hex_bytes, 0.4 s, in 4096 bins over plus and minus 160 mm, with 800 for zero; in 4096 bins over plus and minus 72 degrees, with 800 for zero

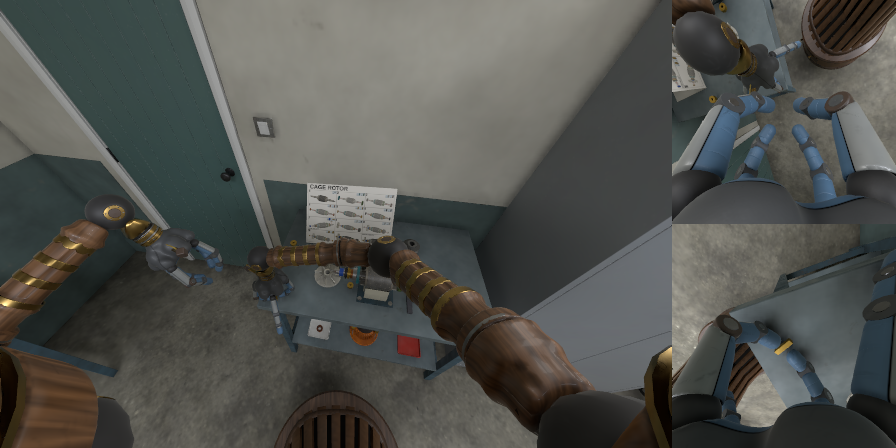R -247 894 429, 0 100 0, 96 0 28, 19, tips 0 -20 162, 143 0 161, 0 19 163, -146 0 157. L -396 610 376, 42 91 0, 25 -12 -96, 43, tips 0 31 179, 31 0 179, 0 -31 179, -32 0 179. Base. Head 0 46. Camera 896, 0 72 69, 100 0 0

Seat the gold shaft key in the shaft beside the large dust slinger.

800800800800800800F3D80083F8068008008008007BD7FE800800800800800800800800800C69800800800800800800800800800800800800800800800800800
